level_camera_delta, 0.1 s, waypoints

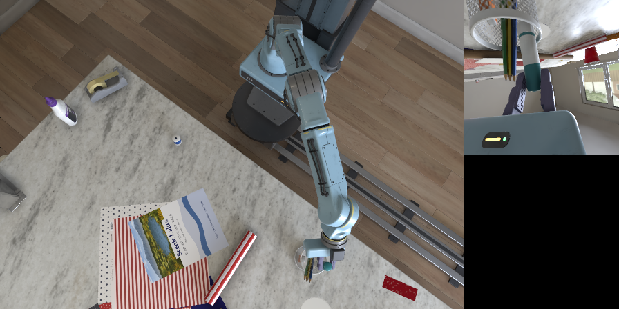R 292 953 -63, 5 69 -72, 100 0 8, 23. Camera 1108, 1 96 26, 100 -1 0

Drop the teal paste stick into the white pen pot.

R500534500500500500477
